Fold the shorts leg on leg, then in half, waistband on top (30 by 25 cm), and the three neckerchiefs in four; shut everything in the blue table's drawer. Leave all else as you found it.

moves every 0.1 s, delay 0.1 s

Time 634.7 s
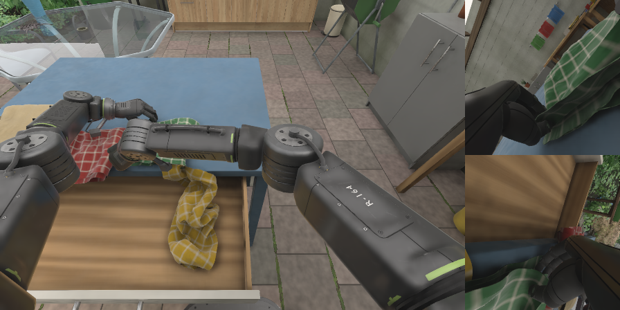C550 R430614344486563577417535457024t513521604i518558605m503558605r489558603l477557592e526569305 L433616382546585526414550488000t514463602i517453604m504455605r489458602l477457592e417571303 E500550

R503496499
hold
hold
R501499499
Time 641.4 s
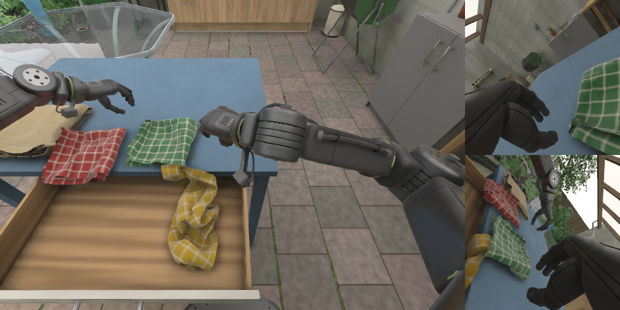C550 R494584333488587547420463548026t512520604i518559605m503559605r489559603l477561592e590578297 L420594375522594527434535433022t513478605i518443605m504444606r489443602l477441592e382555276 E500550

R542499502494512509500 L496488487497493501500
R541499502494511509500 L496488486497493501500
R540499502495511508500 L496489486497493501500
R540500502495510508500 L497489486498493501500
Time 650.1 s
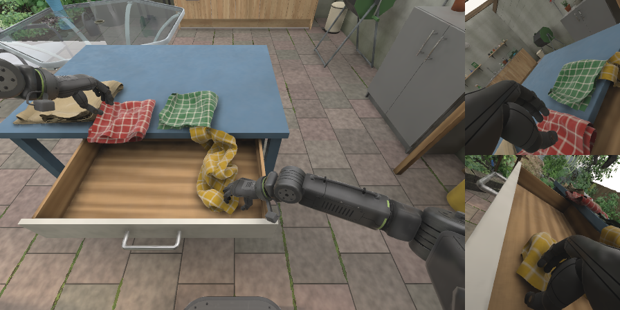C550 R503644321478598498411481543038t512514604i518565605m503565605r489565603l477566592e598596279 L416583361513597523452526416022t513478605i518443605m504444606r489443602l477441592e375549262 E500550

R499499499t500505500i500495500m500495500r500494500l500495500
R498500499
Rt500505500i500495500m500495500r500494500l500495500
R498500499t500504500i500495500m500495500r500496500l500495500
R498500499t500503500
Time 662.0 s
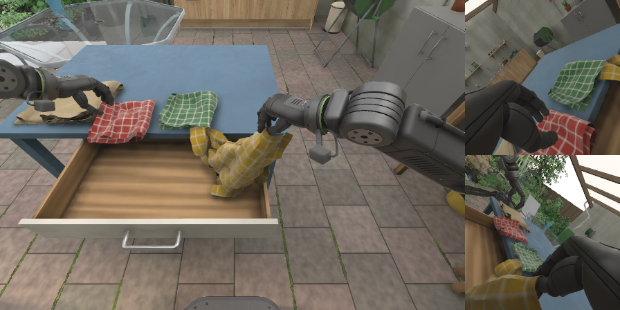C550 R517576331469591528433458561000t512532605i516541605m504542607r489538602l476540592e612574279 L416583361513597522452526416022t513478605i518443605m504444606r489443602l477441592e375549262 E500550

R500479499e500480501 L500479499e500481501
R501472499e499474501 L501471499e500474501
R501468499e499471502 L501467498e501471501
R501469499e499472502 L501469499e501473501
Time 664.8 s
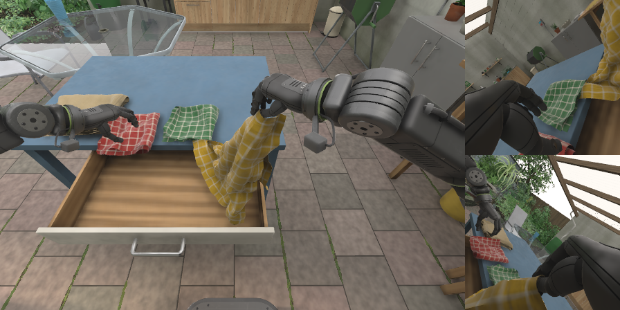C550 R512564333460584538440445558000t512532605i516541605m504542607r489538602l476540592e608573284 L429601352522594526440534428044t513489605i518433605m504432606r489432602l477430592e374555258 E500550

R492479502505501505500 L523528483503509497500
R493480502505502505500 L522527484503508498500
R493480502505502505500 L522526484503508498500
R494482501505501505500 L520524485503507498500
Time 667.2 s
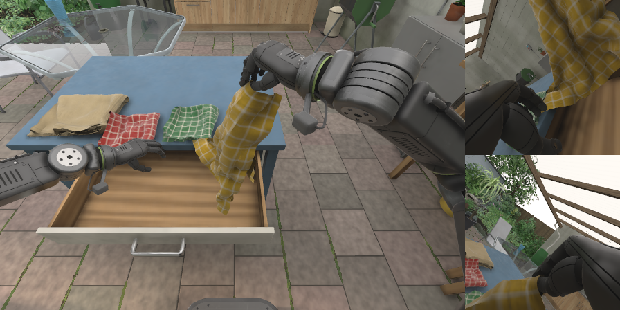C550 R506551335453574548448433553000t512532605i516541605m504541607r489538602l476540592e603573289 L444619342533590527430543442044t513489605i518433605m504432606r489432602l477430592e375563260 E500550

hold
hold
hold
hold
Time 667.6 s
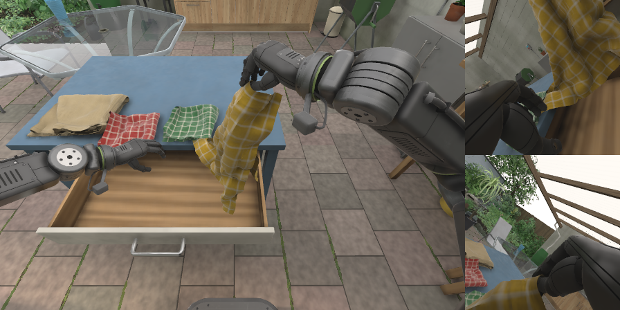C550 R506551335453574548448433553000t512532605i516541605m504541607r489538602l476540592e603573289 L444619342533590527430543442044t513489605i518433605m504432606r489432602l477430592e375563260 E500550

hold
hold
hold
hold
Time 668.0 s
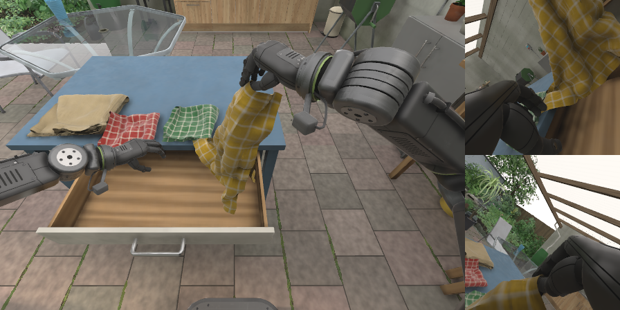C550 R506551335453574548448433553000t512532605i516541605m504541607r489538602l476540592e603573289 L444619342533590527430543442044t513489605i518433605m504432606r489432602l477430592e375563260 E500550

hold
hold
hold
hold
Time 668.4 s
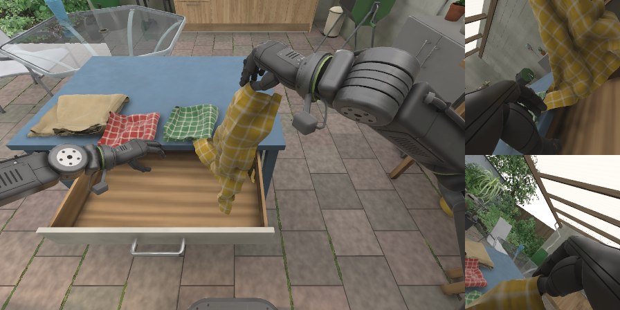C550 R506551335453574548448433553000t512532605i516541605m504541607r489538602l476540592e603573289 L444619342533590527430543442044t513489605i518433605m504432606r489432602l477430592e375563260 E500550

hold
hold
hold
hold
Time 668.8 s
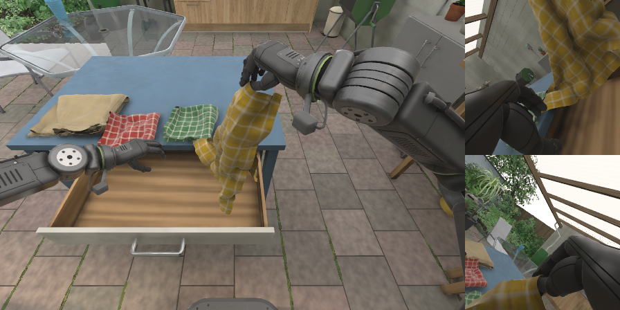C550 R506551335453574548448433553000t512532605i516541605m504541607r489538602l476540592e603573289 L444619342533590527430543442044t513489605i518433605m504432606r489432602l477430592e375563260 E500550

hold
hold
hold
hold
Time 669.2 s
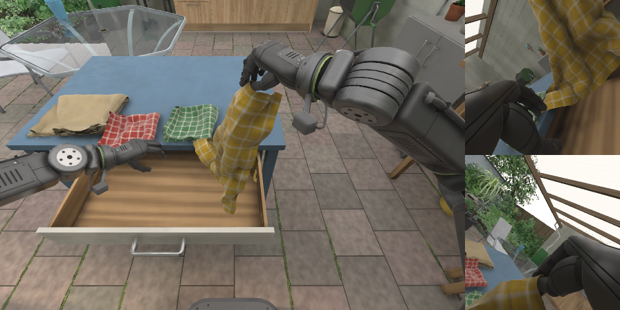C550 R506551335453574548448433553000t512532605i516541605m504541607r489538602l476540592e603573289 L444619342533590527430543442044t513489605i518433605m504432606r489432602l477430592e375563260 E500550

hold
hold
hold
hold
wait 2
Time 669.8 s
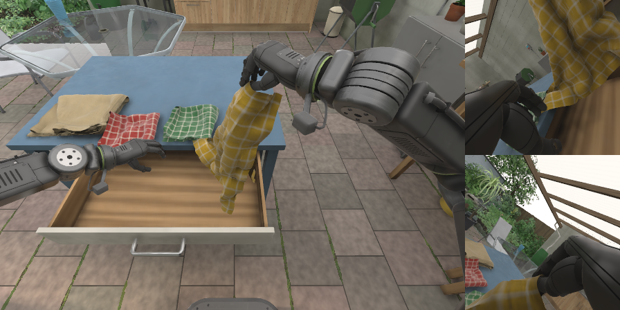C550 R506551335453574548448433553000t512532605i516541605m504541607r489538602l476540592e603573289 L444619342533590527430543442044t513489605i518433605m504432606r489432602l477430592e375563260 E500550

hold
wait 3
L505501496500502500500
L510503492500504499500
L516505488501506499500
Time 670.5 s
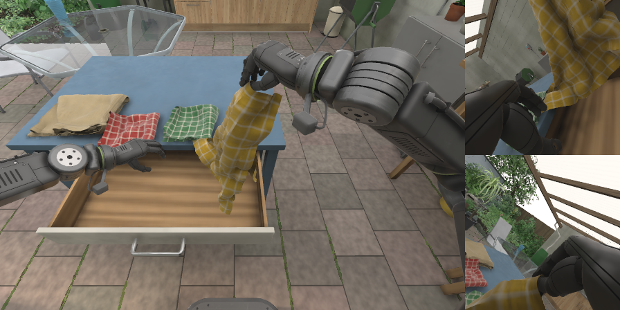C550 R506551335453574548448433553000t512532605i516541605m504541607r489538602l476540592e603573289 L444619342533590527430543443044t513489605i518433605m504432606r489432602l477430592e375563260 E500550

L519506485501508498500
L522507483501509498500
L524508482501510498500
L526508481501510498500e504508507
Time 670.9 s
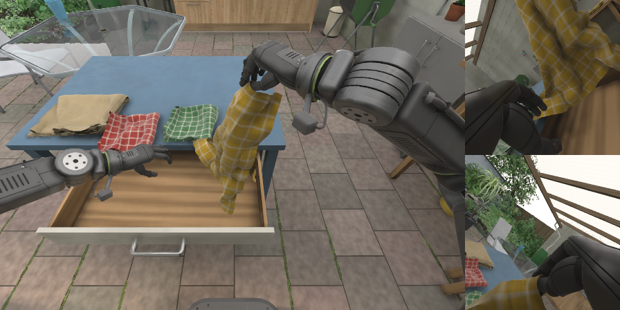C550 R506551335453574548448433553000t512532605i516541605m504541607r489538602l476540592e603573289 L450621337537590525426545450044t513489605i518433605m504432606r489432602l477430592e376566260 E500550

L528509479501511497500
L529509479501511497500
L529510478501512497500
L529510478501512497500
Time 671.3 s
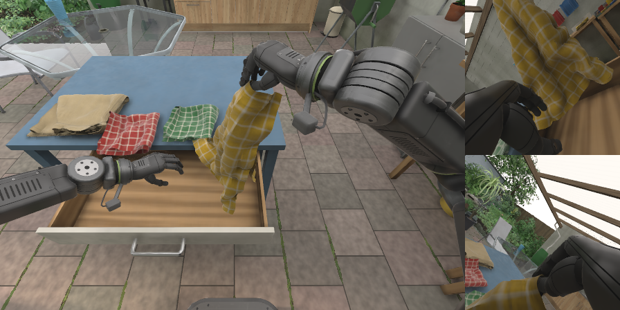C550 R506551335453574548448433553000t512532605i516541605m504541607r489538602l476540592e603573289 L460624330543588521422547460044t513489605i518433605m504432606r489432602l477430592e377570262 E500550

L528510478502512497500
L528510479501511497500
L527509480501511498500
L525508482501510498500
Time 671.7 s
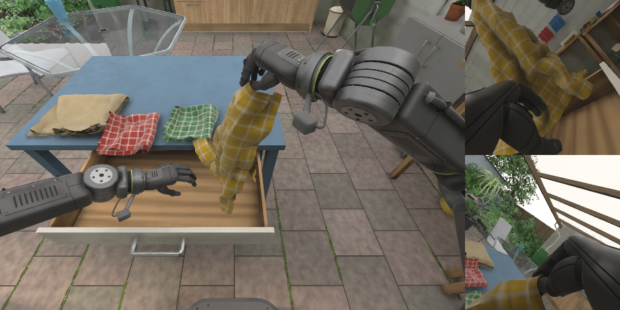C550 R506551335453574548448433553000t512532605i516541605m504541607r489538602l476540592e603573289 L469628323548586516419551471044t513489605i518433605m504432606r489432602l477430592e380575264 E500550

L522507483501509498500
L519506486501508498500
L516505488501507499500
L511503492
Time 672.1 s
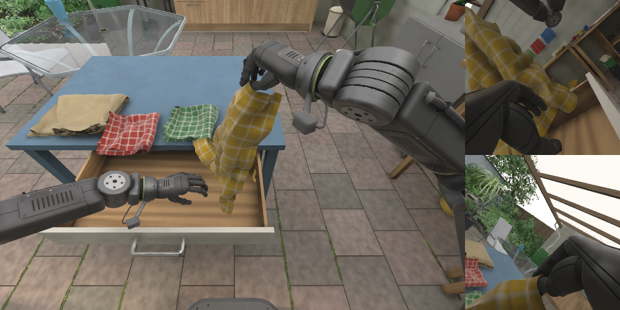C550 R506551335453574548448433553000t512532605i516541605m504541607r489538602l476540592e603573289 L476630318551585512417553480044t513489605i518433605m504432606r489432602l477430592e382579266 E500550

Le502500504
hold
hold
hold
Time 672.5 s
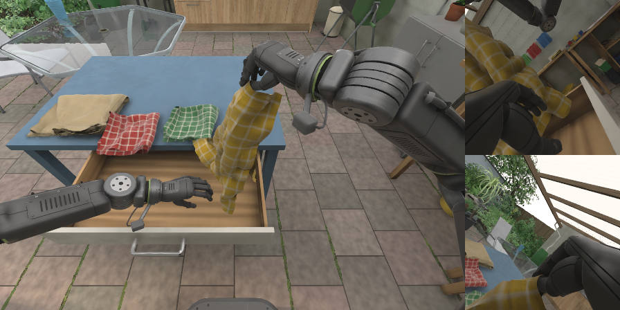C550 R506551335453574548448433553000t512532605i516541605m504541607r489538602l476540592e603573289 L478631317552585511417553483044t513489605i518433605m504432606r489432602l477430592e382579267 E500550

hold
R500499499500501500500 L497499499500498498500
R499498500500503500500 L494498499499497497500
R498497500499504500500 L491497498498495496500
R497497501499504500500 L490496499498494496500
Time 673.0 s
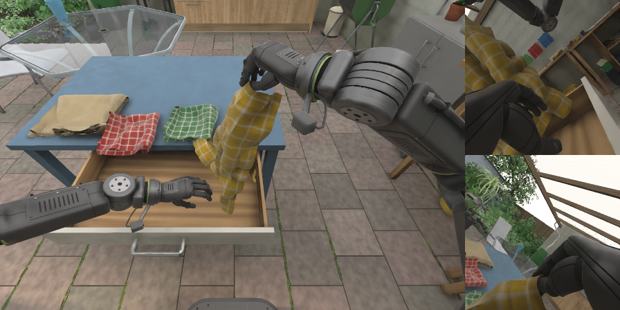C550 R506551336454574548449433554000t512532605i516541605m504541607r489538602l476540592e601573290 L477631317553584511418554481044t513489605i518433605m504432606r489432602l477430592e381580265 E500550

R496497501499505499500 L489496499498493495500e495506482
R496497501500505499500 L489496499498493494500e496508481
R497497501500506499500 L488496498498492494500e496508479
R496497501499506500500 L487495499498492494500e495506479
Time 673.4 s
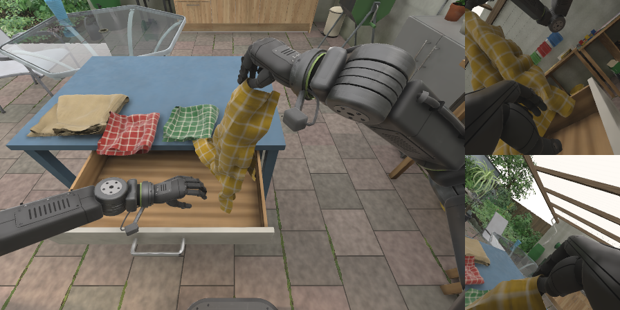C550 R505550336457575550451434558000t512532605i516541605m504541607r489538602l476540592e599573293 L474629317557581513423558473044t513489605i518433605m504432606r489432602l477430592e380581259 E500550

R496497502499507500500 L486495499497491494500e496506478
R496497502499507500500 L485495499497491493500e496506477
R496496502499508499500e490491510 L484495499497490493500e497507476
R495496502499508499500e491487510 L484495499497490492500e498508475
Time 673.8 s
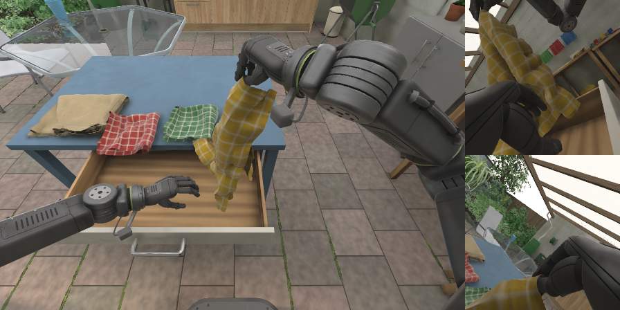C550 R504550338461576552456435562000t512532605i516541605m504541606r489538602l476540592e595571296 L469628317561577517431563464044t513489605i518433605m504432606r489432602l477430592e378583251 E500550

R494496501499508499500e491484510 L485495499497489492500e499509474
R494496502499508499500e490485510 L485495498497489492500e500509473
R494496502499508499500e489485510 L485495498496488492500e502510472
R494497502499508499500e489482510 L485495498496488492500e504512471
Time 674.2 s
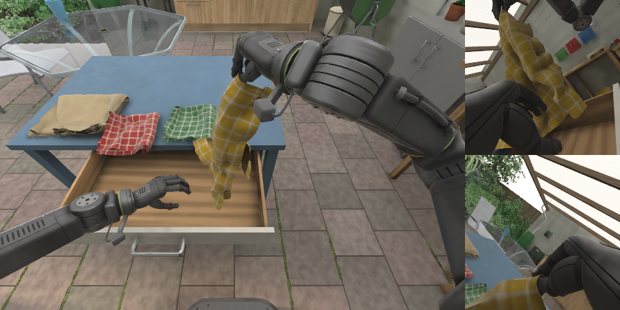C550 R502549339467577554461437567000t512532605i516541605m504541606r489538602l476540592e592566300 L464626317566572522442567453044t513489605i518433605m504432606r489432602l477430592e378586242 E500550

R493497501499508499500e493471508 L485495499496488491500e505513471
R493497501499509499500e498458506 L485496499497488491500e507514471
R493497501499509499500e500446503 L484496499497488491500e509515470
R494497502499510499500e499439499 L485496499496487491500e511516470
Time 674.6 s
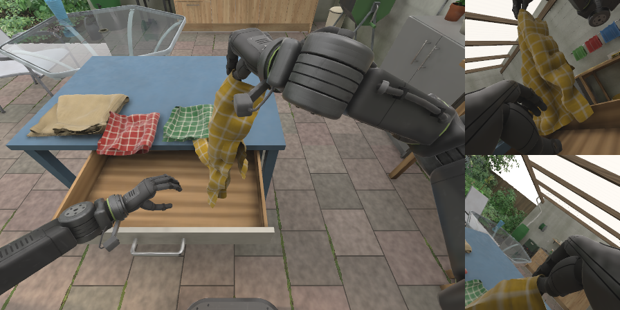C550 R500548340473578556467438571000t512532605i516541605m504541606r489538602l476540592e590554302 L459624317569566528456570443044t513489605i518433605m504432606r489432602l477430592e380590233 E500550

R494497501499509500500e496438497 L485496499496487491500e513517470
R494497502499509500500e492439494 L486496499496487491500e515517471
R494497501499509500500e488442492 L486496499496486490500e517518470
R494497502499509500500e484444491 L487497499496485489500e520519470
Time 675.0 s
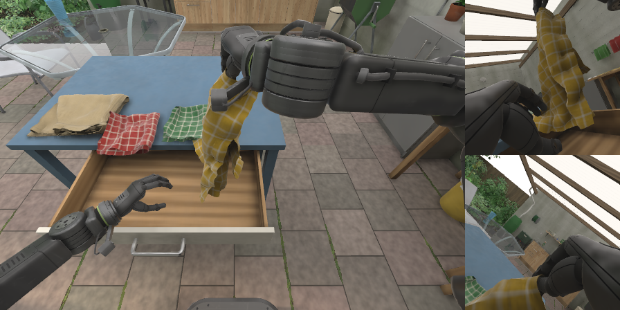C550 R497548341480579558474439575000t512532605i516541605m504541606r489538602l476540592e588534301 L454623317571561535472570435044t513489605i518433605m504432606r489432602l477430592e385595223 E500550

R493496501499509500500e480448490 L487497499495484489500e523520470
R493496502499510500500e477451489 L488497498495484488500
R493497501498510500500e475455488 L488497498495483488500
R493497502499509500500e474460488 L489497498495483488500e528517473
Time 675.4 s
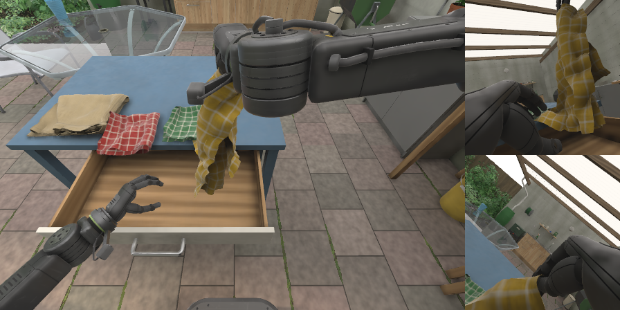C550 R495547342486580559483440578000t512532605i516542605m504541606r489538602l476540592e580517297 L449622318572553544494568427044t513489605i518433605m504432606r489432602l477430592e392601213 E500550

R493497501499509500500e473465488 L489498499495483488500e529517475
R493497501499509500500e472468488 L490498499495483488500e530516477
R493498501499509499500e471472488 L490498499495483488500e529514480
R492498501499509499500e471475488 L491497499495483488500e527512482
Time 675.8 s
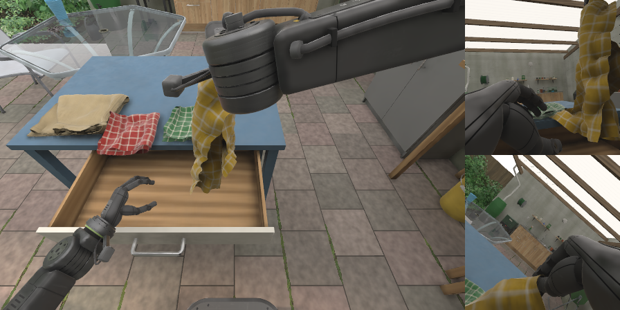C550 R493546343492581559491441580000t512532605i516542605m504541606r489538602l476540592e571506294 L445621318569547555518563424044t513489605i518433605m504432606r489432602l477430592e402606205 E500550

R492497501499509500500e472478489 L491497499495484488500e525510484
R492497501499508500500e472480489 L491497499495484488500
R493497501499508500500e473483489 L492498498495485489500
R493498500499508500500e474485489 L493498499495485489500
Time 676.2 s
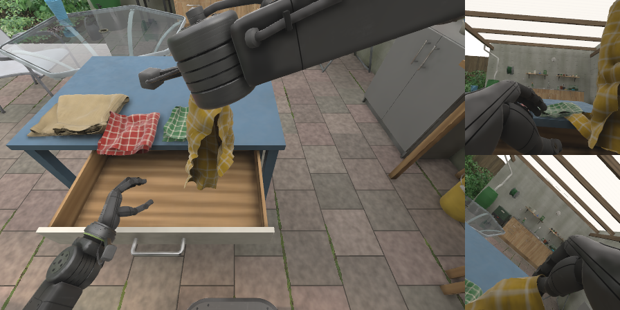C550 R490546344498581558499442581000t512532605i516542605m504541606r489538602l476540592e562500290 L442620318564541565540554426044t513489605i518433605m504432606r489432602l477430592e409609200 E500550

R493498500500508500500e474488490 L493498499495485489500e516506492
R493498500500508500500e475489490 L494498499496486490500e515505493
R493498500500507500500e476490490 L494498499496486490500
R494499500499507500500e477492491 L495498499496487491500
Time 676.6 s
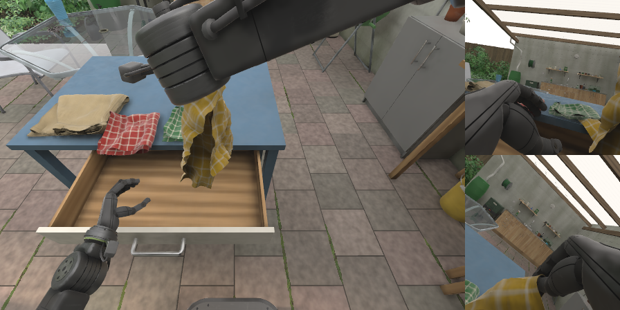C550 R487545344504582557506442582000t512532605i516542605m504541606r489538602l476540592e554495287 L439619318557538573558544432044t513489605i518433605m504432606r489432602l477430592e415611197 E500550

R494499500499506500500e479493491 L495498499496487491500
R494498500499506500500e480494492 L496498499496488491500
R494498500500506500500e481495492 L496499499497489492500
R495499500500506500500e481496493 L497499499497489492500
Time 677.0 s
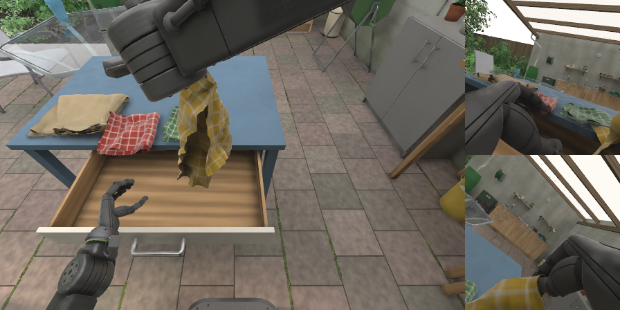C550 R485545345508582556512443582000t512532605i516542605m504541606r489538602l476540592e547493284 L437619318550536579572534439044t513489605i518433605m504432606r489432602l477430592e419612196 E500550

R495499500500505500500e483497494 L497499499497490493500
R496499499499505500500e485497494 L498499499497491493500
R496499499499504500500e486498494 L499499499497492494500
R497499499499504500500e488499495 L499499499498493495500
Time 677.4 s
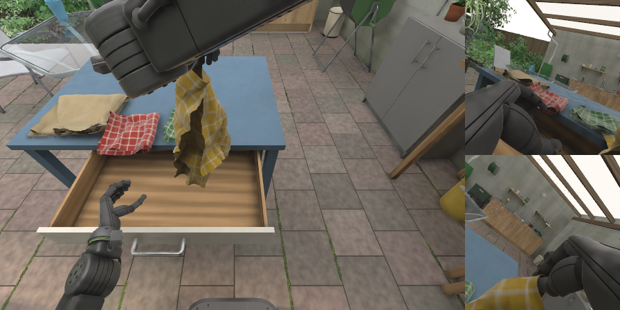C550 R483545345511583555517444581000t512532605i516542605m504541606r489538602l476540592e542493282 L435619319544534583581525447044t513489605i518433605m504432606r489432602l477430592e423614196 E500550

Re491500497 L499499499499495497500
L500499499
hold
R501499499
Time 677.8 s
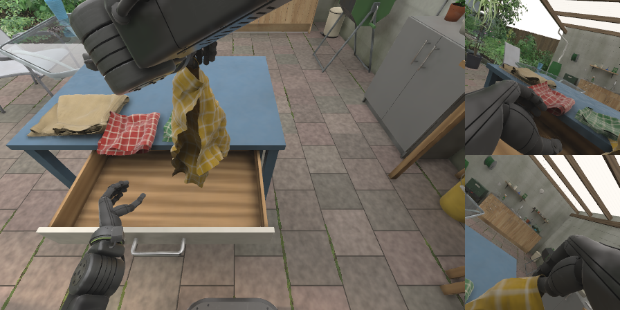C550 R483545345513583554519444581000t512532605i516542605m504541606r489538602l476540592e540492281 L435619319540534585585522451044t513489605i518433605m504432606r489432602l477430592e426615196 E500550

hold
hold
hold
hold
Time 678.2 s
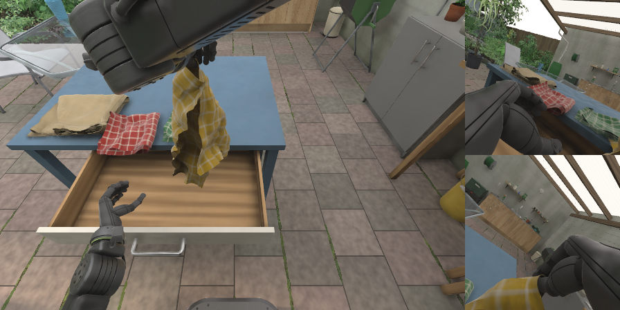C550 R482545345513583554519444581000t512532605i516542605m504541606r489538602l476540592e540492281 L435619319540534585585522451044t513489605i518433605m504432606r489432602l477430592e426615196 E500550

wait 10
L502499500499501500500t500498500m500501500r500504500l500504500
L503499501499502499500t500494499i500503500m500502499
L505500503499504499500t500497500i500502500m500503500r500502500l500500499
L507501504499505498500t500497500m500501500r500501500l500501500
L508501505499506498500t500492499i500504500m500503500
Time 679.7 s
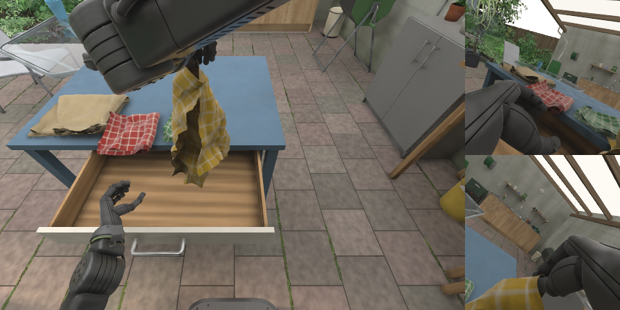C550 R482545345513583554519444581000t512532605i516542605m504541606r489538602l476540592e540492281 L436619319543535584583520449038t513485604i518435605m504435605r489435602l477433592e422615198 E500550

L509502506499506498500t500499500i500501500m500501500
L511502508499507498500t500502500i500501500m500501500e477498515
L512503510499507498500e474497518
L513504511498507498500e471496522
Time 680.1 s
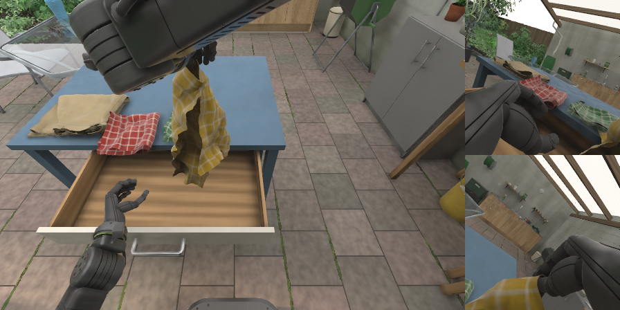C550 R482545345513583554519444581000t512532605i516542605m504541606r489538602l476540592e540492281 L439620322549534580580518443035t513483604i518436605m504436605r489436602l477434592e416614202 E500550

L514505512498508498500e471495524
L514506513498508498500e474496525
L515505514498508498500e476496527
L516506515498508498500e477496529
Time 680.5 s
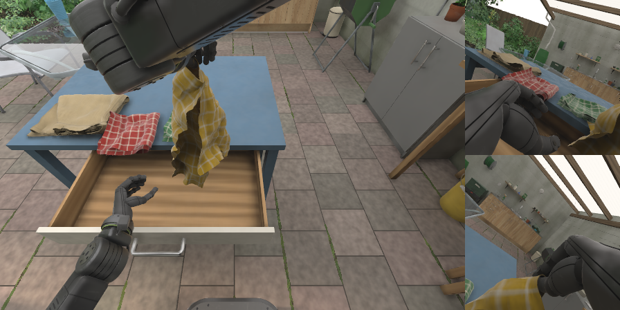C550 R483545345513583554519444581000t512532605i516542605m504541606r489538602l476540592e540492281 L444622326557535574575514436036t513485604i518436605m504436605r489436602l477434592e407613210 E500550

L516506515498508498500e481497529
L516506515499507498500e485498529
L517506515499505498500e489500528
L518507515
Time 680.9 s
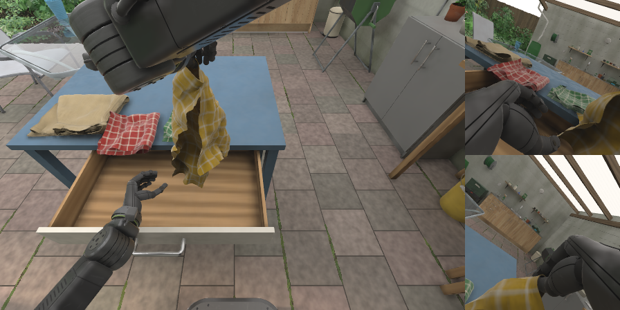C550 R483545345513583554519444581000t512532605i516542605m504541606r489538602l476540592e540492281 L449624331564534569570511429036t513485604i518436605m504436605r489436602l477434592e402613219 E500550

L517507516
L517507516
L516507515
L515507513
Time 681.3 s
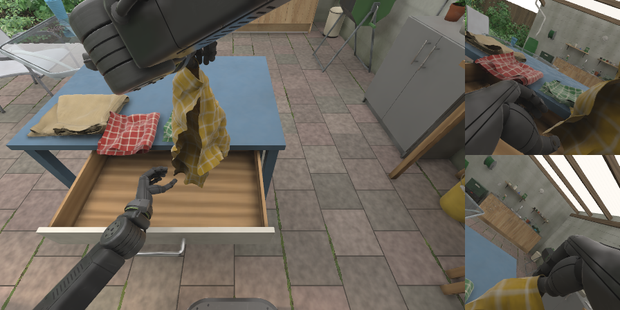C550 R483545345513583554519444581000t512532605i516542605m504541606r489538602l476540592e540492281 L455627336565534568569510428036t513485604i518436605m504436605r489436602l477434592e405616226 E500550

L512506511
L508504507
hold
L502500501
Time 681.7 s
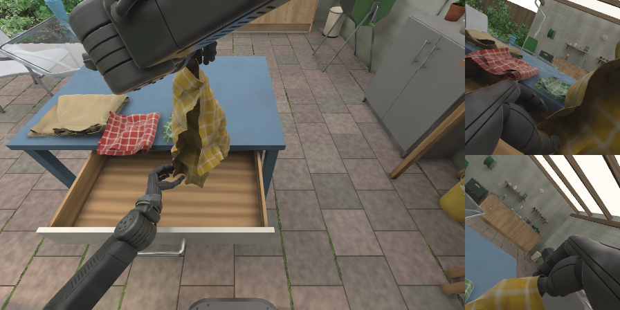C550 R483545345513583554519444581000t512532605i516542605m504541606r489538602l476540592e540492281 L458629340565534568569510428036t513485604i518436605m504436605r489436602l477434592e408618229 E500550

L501499500
hold
hold
Lt500496500i500505500m500505500r500505500l500503500
hold
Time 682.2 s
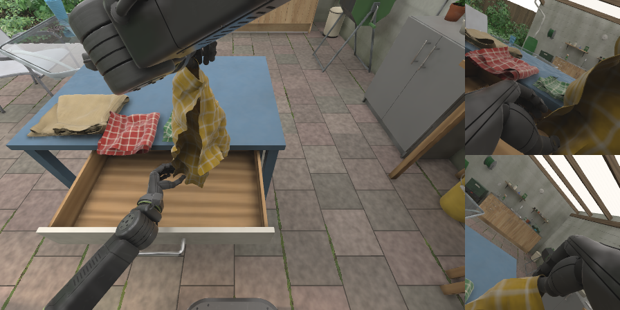C550 R483545345513583554519444581000t512532605i516542605m504541606r489538602l476540592e540492281 L458629340565534567569510428036t513485604i518436605m504436605r489436602l477434592e408618230 E500550

Lt500496500i500505500m500505500r500505500l500503500
Lt500497500i500505500m500505500r500505500l500504500
Lt500497500i500505500m500505500r500504500
Lt500497500i500505500m500505500r500505500l500504500
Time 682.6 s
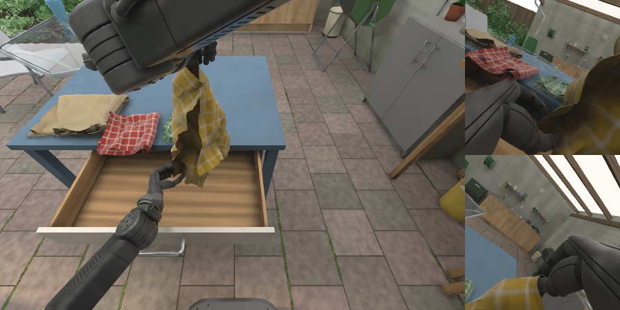C550 R483545345513583554519444581000t512532605i516542605m504541606r489538602l476540592e540492281 L458629340565534567569510428024t513480604i518444605m504443605r489443602l477439592e408618230 E500550

Lt500497500i500505500m500505500r500504500l500504500
Lt500496500i500505500m500505500r500504500l500505500
Lt500496500i500505500m500505500r500505500l500505500
Lt500496500i500505500m500505500r500505500l500506500
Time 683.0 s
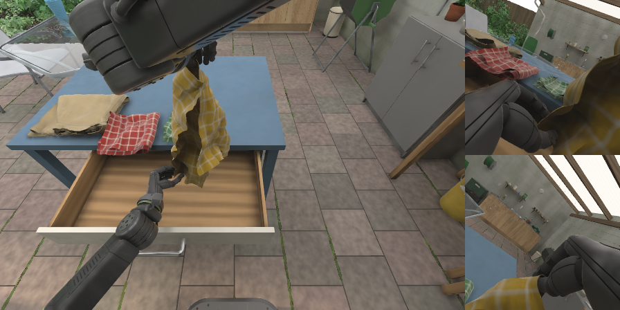C550 R483545345513583554519444581000t512532605i516542605m504541606r489538602l476540592e540492281 L458629340565534567569510428014t513476604i518450605m504450605r489448602l477445592e408618230 E500550

Lt500496500i500505500m500505500r500505500l500506500
Lt499496500i500506500m500505500r500505500l500506500
Lt499496500i500506499m500506499r500505500l500506500
Lt500496500i500506498m500506499r500505500l500506500
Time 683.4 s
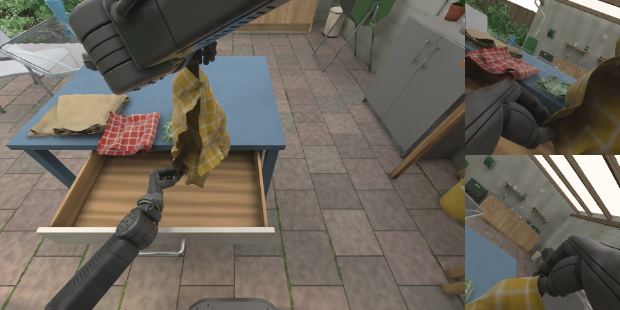C550 R483545345513583554519444581000t512532605i516542605m504541606r489538602l476540592e540492281 L458629340565534567569510428003t513471604i518456606m504456606r489455602l477452592e408618230 E500550

Lt500496500i500505499m500505500r500505500l500506499
Lt500495500r500505500l500505499
Lt500494500
Lt500492499
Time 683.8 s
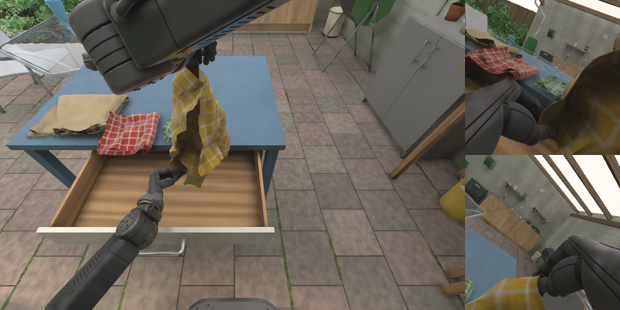C550 R483545345513583554519444581000t512532605i516542605m504541606r489538602l476540592e540492281 L458629340565534567569510428000t512470605i518459605m504460606r489461602l477459591e408618230 E500550

Lt500493498i499501500m500503499
Lt501487495i499505498m500505497
Lt502482493i499509496m500506496
Lt502481493m501506497
